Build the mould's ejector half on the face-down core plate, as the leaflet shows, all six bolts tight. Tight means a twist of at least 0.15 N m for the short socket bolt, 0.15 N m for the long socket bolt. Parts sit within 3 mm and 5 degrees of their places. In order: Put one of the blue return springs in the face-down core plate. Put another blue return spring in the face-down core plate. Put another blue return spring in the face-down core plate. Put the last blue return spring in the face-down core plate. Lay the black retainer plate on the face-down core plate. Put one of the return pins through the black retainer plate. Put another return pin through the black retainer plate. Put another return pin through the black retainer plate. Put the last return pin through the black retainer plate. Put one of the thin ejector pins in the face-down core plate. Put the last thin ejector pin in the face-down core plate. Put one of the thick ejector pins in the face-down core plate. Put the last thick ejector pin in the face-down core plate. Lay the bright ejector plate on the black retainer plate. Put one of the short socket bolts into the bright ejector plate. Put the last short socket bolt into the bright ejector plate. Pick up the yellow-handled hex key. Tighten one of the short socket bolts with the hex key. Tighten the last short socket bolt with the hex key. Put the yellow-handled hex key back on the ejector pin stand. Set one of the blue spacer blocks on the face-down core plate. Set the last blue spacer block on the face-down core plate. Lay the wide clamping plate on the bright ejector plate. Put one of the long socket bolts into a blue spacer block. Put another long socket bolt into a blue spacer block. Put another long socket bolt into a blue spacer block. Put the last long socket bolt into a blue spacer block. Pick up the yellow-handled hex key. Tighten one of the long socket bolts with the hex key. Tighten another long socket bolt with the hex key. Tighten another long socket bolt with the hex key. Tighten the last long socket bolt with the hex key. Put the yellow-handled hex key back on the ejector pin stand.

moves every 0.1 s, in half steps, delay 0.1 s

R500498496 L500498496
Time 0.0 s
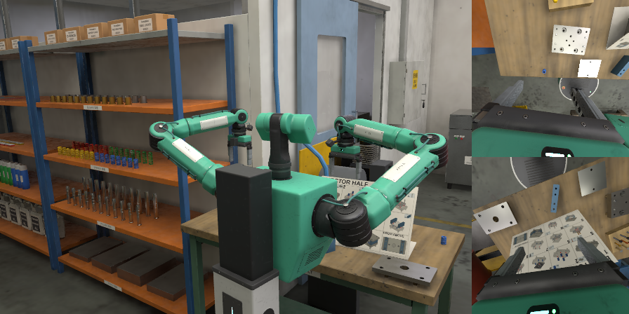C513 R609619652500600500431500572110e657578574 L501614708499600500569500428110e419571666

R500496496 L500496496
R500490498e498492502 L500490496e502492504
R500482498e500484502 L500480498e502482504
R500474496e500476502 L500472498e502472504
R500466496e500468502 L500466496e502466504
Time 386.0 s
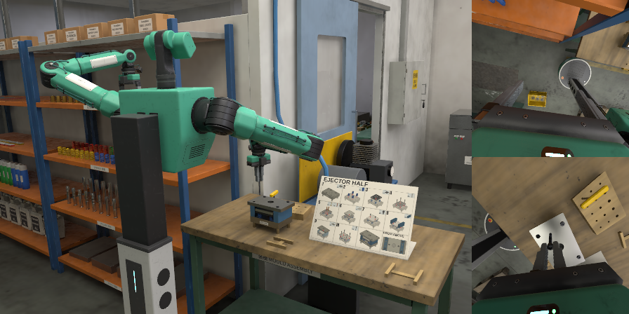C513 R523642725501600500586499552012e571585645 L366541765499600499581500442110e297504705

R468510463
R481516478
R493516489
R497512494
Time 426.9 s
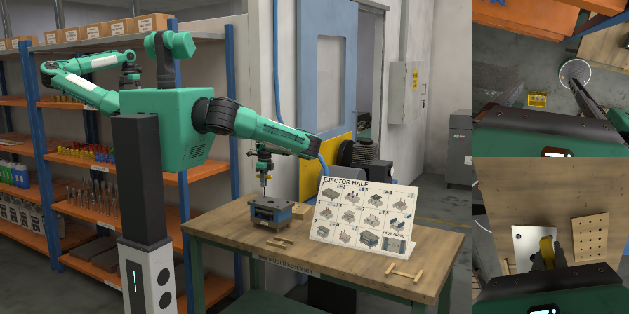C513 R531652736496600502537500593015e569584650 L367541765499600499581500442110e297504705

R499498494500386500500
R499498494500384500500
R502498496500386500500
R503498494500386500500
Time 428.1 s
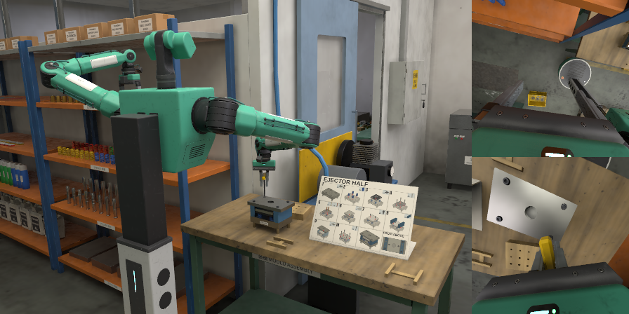C513 R531652735498600495401499515015e570575655 L367541765499600499581500442110e297504705

R502506496
R500508496500502500500
R500506498500514500500
R500500498500534500500
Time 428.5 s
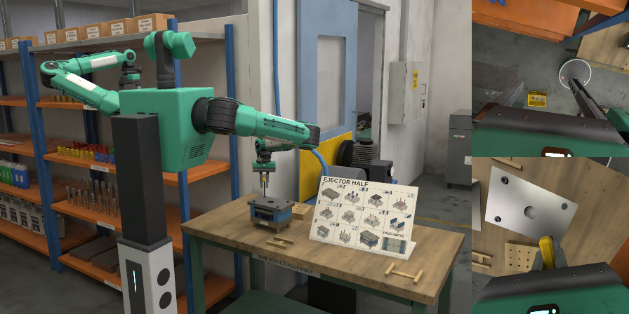C513 R531654735498600496401499516015e570576655 L366541765499600499581500442110e297504705

R498498498500566500500
R498498498500592500500
R498498500500604500500
R498498500500606500500
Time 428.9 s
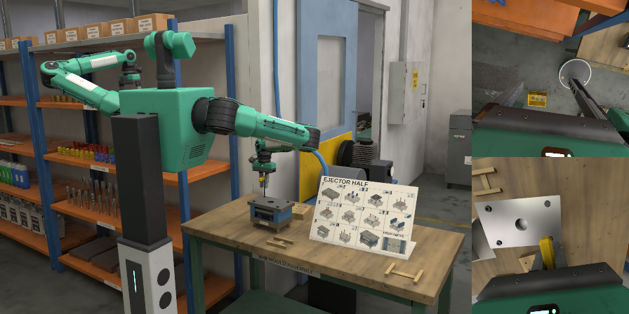C513 R531654735497600497424500566015e570578654 L367541765499600499581500442110e297504705

R500498500502606500500e496526486
R500498500502606500500
R500498500500606502500
R502498500500606502500
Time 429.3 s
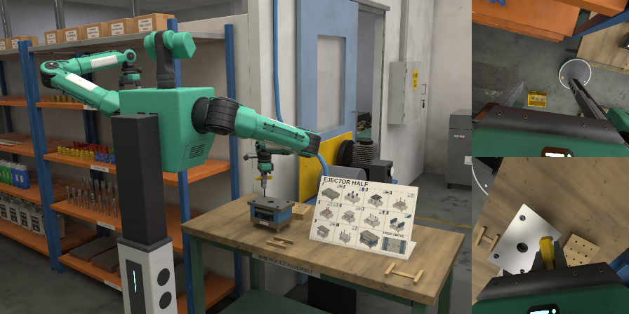C513 R531654735496600500495500600015e569583651 L367541765499600499581500442110e297504705

R502498500500606502500
R502498500500606500500
R502498500500606500500
R502498498500606500500
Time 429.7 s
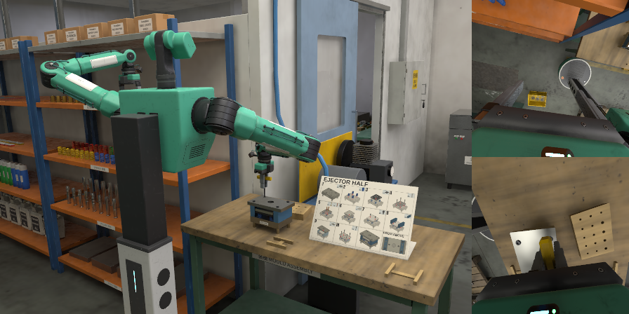C513 R531654736497600503569500573015e568587649 L366541765499600499581500442110e297504705

R504498498500606500500
R504498498500608500500
R504498498500608500500
R504498496500606500500
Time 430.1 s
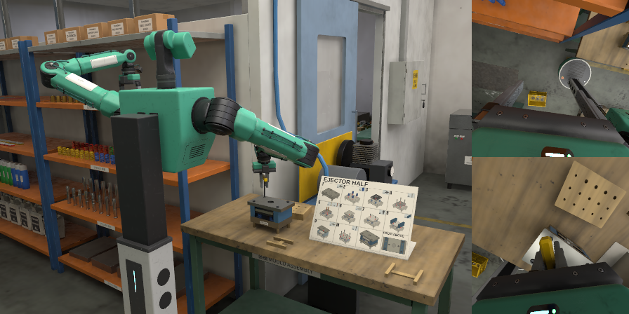C513 R532654736501600504600499500015e566592647 L367541765499600499581500442110e297504705

R504498496500606500500
R504498496500606500500
R501500494500606500500
R501500494500604500500e476536499
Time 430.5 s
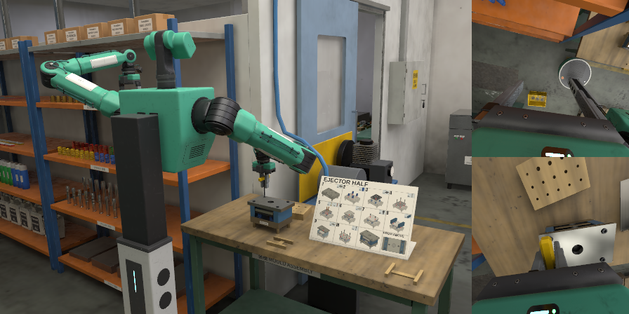C513 R532654736504600502570499429015e563598647 L367541765499600499581500442110e297504705

R501500494500590500500
R502500496500570502500
R502500496500538500500
R502500496500514500500
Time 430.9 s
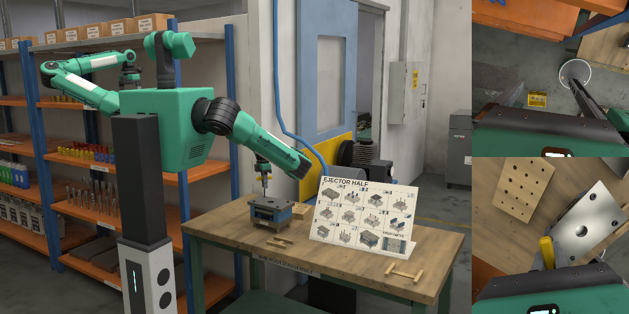C513 R532654735504600500518499402015e558604647 L366541765499600499581500442110e297504705

hold
hold
R500498496500494500500
R500498496500486500500
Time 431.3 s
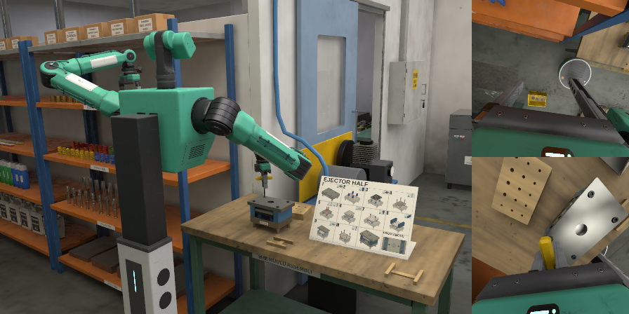C513 R532654735505600500517499401015e558605647 L366541765499600499581500442110e297504705

R500498496500482500500
R500496498500480500500
R500488498
R500476496500494500500
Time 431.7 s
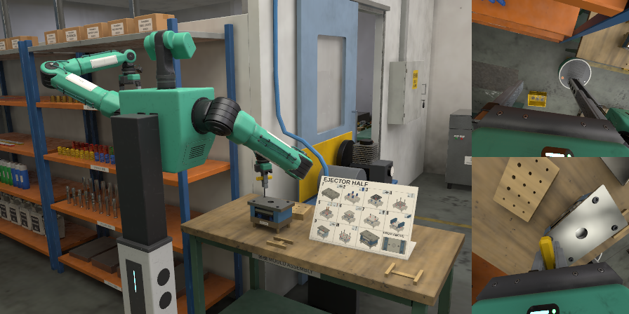C513 R532654735505600500529499404015e559604647 L367541765499600499581500442110e297504705

R499462494500490500500
R499456494498478500500
R495470491496452500500
R490486487496426500500
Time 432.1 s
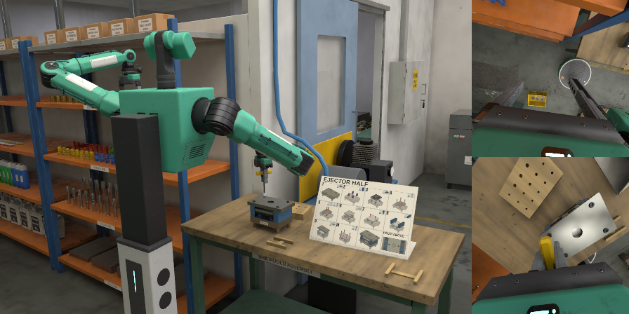C513 R532646735504600500542498409015e561600648 L367541765499600499581500442110e297504705

R490494485496412502500
R490494485496406502500
R488496483496404502500
R488496483496402502500
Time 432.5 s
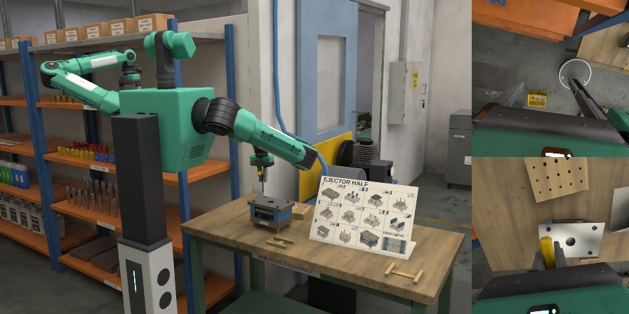C513 R530645732504600499589496456015e565595647 L367541765499600499581500442110e297504705

R488496483496404502500
R490496485498402502500
R490496483498402502500
R488496483496402502500
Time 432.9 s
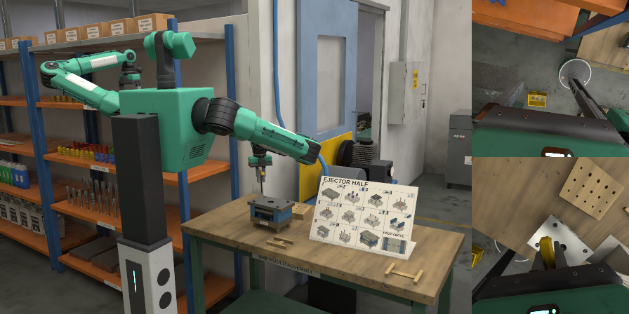C513 R527645729503600499596498527015e568589647 L366541765499600499581500442110e297504705

R488496483496404502500
R488494483498402502500
R490496483498404504500
R490496485496404504500
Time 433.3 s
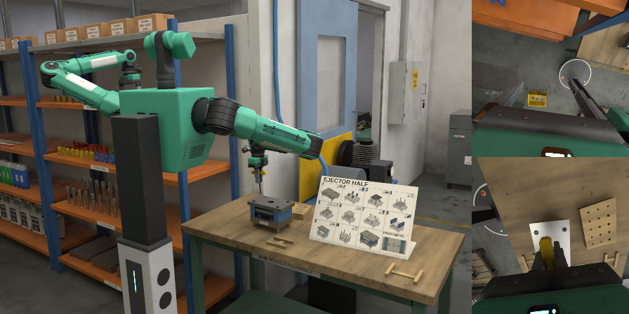C513 R524644726502600498545501589015e571583647 L366541765499600499581500442110e297504705

R488496485498402502500
R488494485498402502500
R490496483498404504500
R488496483498404504500
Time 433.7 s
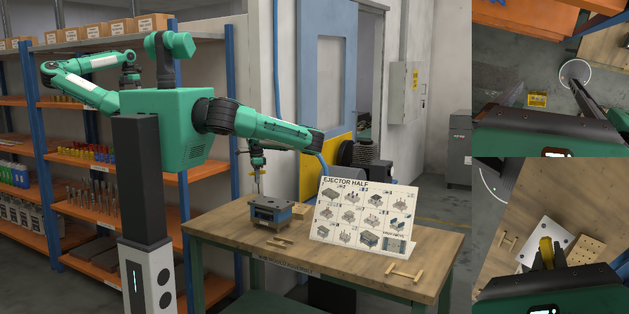C513 R522644724501600497482503598015e572580648 L367541765499600499581500442110e297504705

R488496483498404504500
R490496483498404504500
R490496485498410504500
R490496485500416504500
